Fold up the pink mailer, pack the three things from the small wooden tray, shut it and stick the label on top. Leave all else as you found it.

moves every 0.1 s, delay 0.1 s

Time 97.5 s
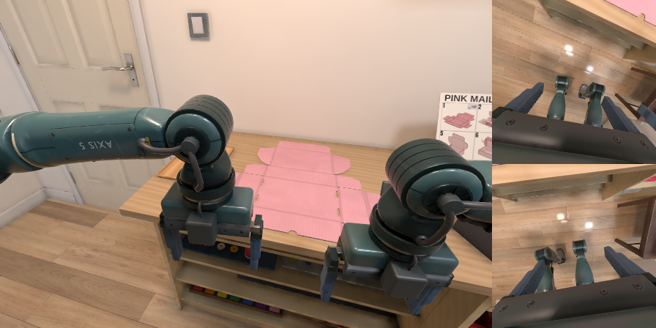C532 R544587296500600500599500488110e616544277 L488580308499600501599501487110e414535310 E508532

hold
R500497500 L500497500
R500491500e500491500 L500491500e500491500
R500483500e500483500 L500483500e500483500
R500477500e500478500 L500477500e500478500
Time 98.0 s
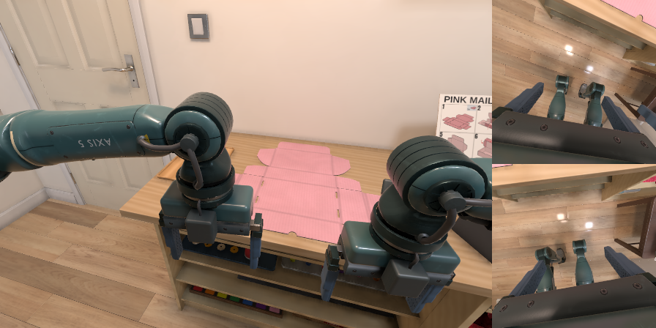C532 R544587296500600500599500488110e616544277 L488580308500600501599501487110e414535310 E508532

R500474500e500477500 L500474500e501477500
R500477500e500478500 L500477500e500478500
R500480500e500479500 L500480500e500479500
R500484500e500481500 L500484500e500481500
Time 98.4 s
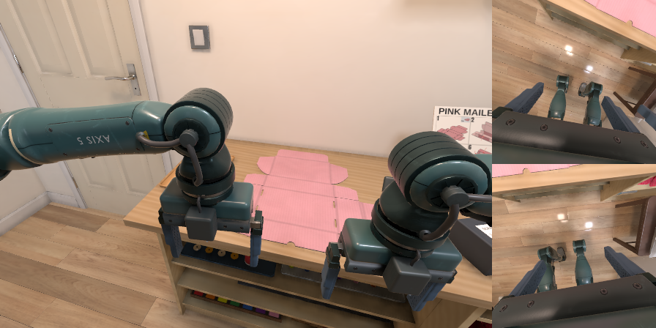C532 R544586296500600500599500488110e616544277 L488579308500600501599501487110e414536310 E508532

R500491500e500487500 L500490500e500487500
hold
R500500500
hold
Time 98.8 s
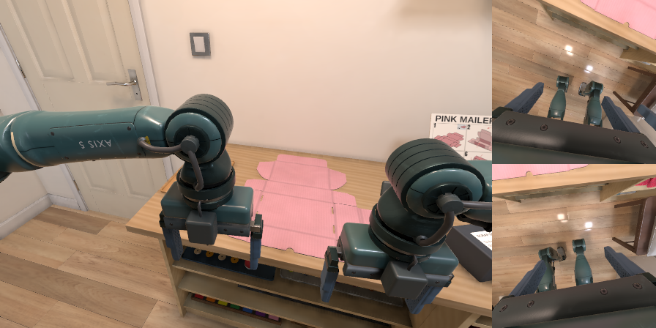C532 R544587296500600500599500488110e616544277 L488580308499600501599501487110e414535310 E508532

hold
L500500500
B504499498
B515496494
B529493489
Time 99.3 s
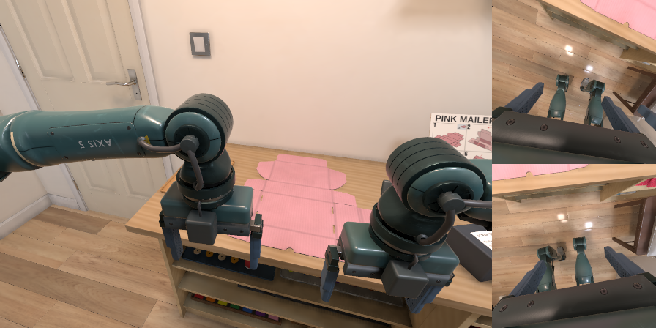C531 R544587296500600500599500488110e617544278 L488580308500600501599500487110e415535312 E508532

B542490484
B551487480
B556486478
B557486477
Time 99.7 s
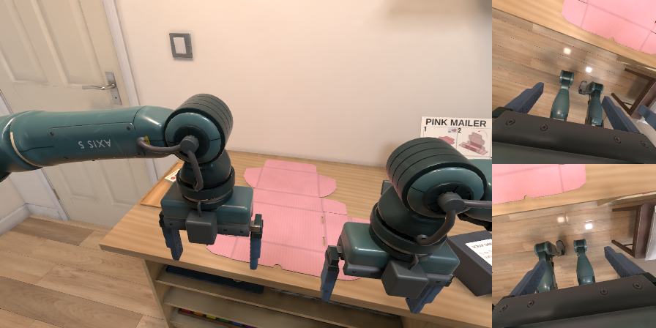C532 R544587296500600500599500488110e618544279 L488580308500600501599500487110e416535314 E508532

B554486479
B547488482
B536491486
B523494490
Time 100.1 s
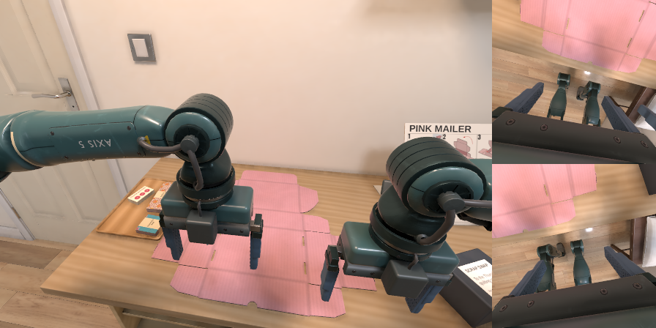C532 R544587296500600500599500488110e617544277 L488580308499600500599501487110e415535312 E508532

hold
hold
hold
hold
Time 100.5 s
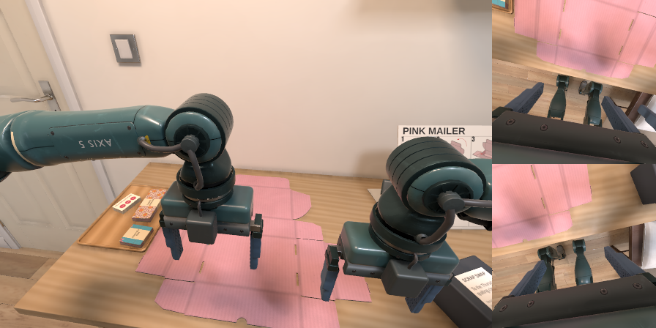C532 R544587296500600500599500488110e616544277 L488580308499600501599501487110e414535311 E508532

hold
hold
hold
E496508
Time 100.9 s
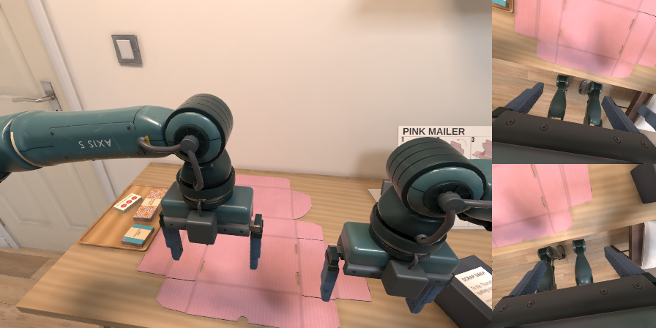C532 R544587296500600500599500488110e616544277 L488580308499600501599501487110e414535310 E508532

E484527
E472547
E468553
E477540
